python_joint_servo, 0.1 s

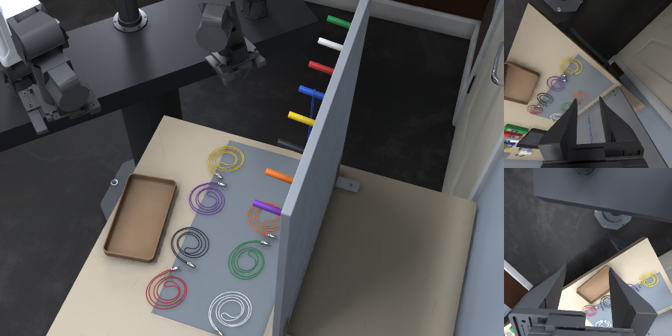R joints 11 5 90 88 91 8, 290 -250 216, -5 -3 -100, -6 100 -2, 75. L joints 36 21 69 78 105 36, 375 97 219, 31 9 -95, -5 100 8, 39. Camera 1230 -278 1262, -50 25 -83, 44 90 0
right.servo_j([0.197, 0.085, 1.579, 1.530, 1.586, 0.141])
right.gripper.move(0.075)
left.servo_j([0.621, 0.359, 1.206, 1.366, 1.826, 0.630])
left.gripper.move(0.039)

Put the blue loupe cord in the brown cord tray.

right.servo_j([0.055, 0.048, 1.619, 1.529, 1.585, -0.002])
left.servo_j([0.649, 0.382, 1.122, 1.337, 1.935, 0.646])
